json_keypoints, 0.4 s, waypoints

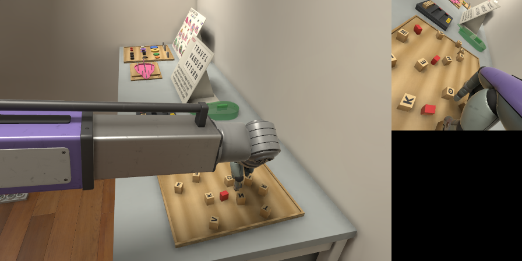R 724 -78 889, 1 0 -100, 54 84 0, 13, tips 15 25 122, 15 70 123, 6 36 87, -9 31 79, -19 32 70. Base. Camera 329 -473 1385, 47 70 -53, 83 -55 1
{"arm": {"points": [722.9, -78.1, 1008.6, 714.6, -92.0, 888.6, 732.6, -64.2, 888.7], "thumb": [15.2, 24.8, 121.9], "index": [15.2, 69.8, 123.0], "middle": [5.8, 36.0, 86.8], "ring": [-8.8, 31.2, 78.6], "little": [-18.5, 32.5, 70.3]}, "base": [0.0, 0.0, 0.000]}

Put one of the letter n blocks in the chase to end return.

{"arm": {"points": [724.6, -102.2, 1002.6, 716.8, -117.7, 882.7, 732.9, -88.6, 882.5], "thumb": [15.1, 25.0, 121.9], "index": [15.1, 69.9, 123.0], "middle": [5.8, 36.0, 86.9], "ring": [-8.6, 31.5, 77.3], "little": [-18.3, 32.7, 71.1]}}
